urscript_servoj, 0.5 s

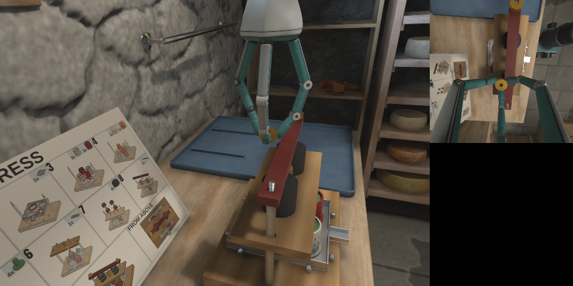R joints 107 -2 -94 91 105 -86 -58, 489 198 263, 0 0 -100, -86 51 0, 22, tips 0 -18 198, 15 9 199, -16 9 199. Torso joints 383. Base. Camera 428 622 453, 31 -85 -43, -95 -31 -6
servoj([1.8709, -0.0326, -1.6412, 1.5885, 1.8413, -1.4924, -1.0103])
rq_move(222)
set_thumb([0.000, -0.018, 0.198])
set_index([0.015, 0.009, 0.199])
set_middle([-0.016, 0.009, 0.199])
set_torso([0.383])
set_base([0.000, 0.000, 0.0000])

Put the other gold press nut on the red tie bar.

servoj([1.8593, -0.2698, -1.6020, 1.3419, 1.8373, -1.5272, -1.1909])
rq_move(244)
set_thumb([0.000, 0.000, 0.192])
set_index([-0.010, -0.003, 0.189])
set_middle([0.010, -0.005, 0.188])
set_base([0.000, 0.000, 0.0001])
